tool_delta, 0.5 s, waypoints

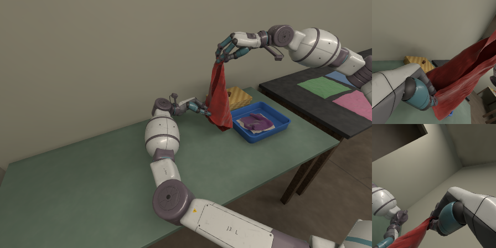R 132 293 767, -74 66 16, -67 -67 -32, 0, tips 21 50 153, 31 63 155, 6 58 153. L 88 564 750, 89 37 -25, -24 -9 -97, 0, tips 18 -51 153, 26 -64 155, 6 -61 153. Base. Camera 773, -4 65 76, 100 5 0

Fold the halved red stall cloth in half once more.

R500500500t504526489i498481492m500494497 L500500500500500500500t507472489i503521491m501507497 B500500500
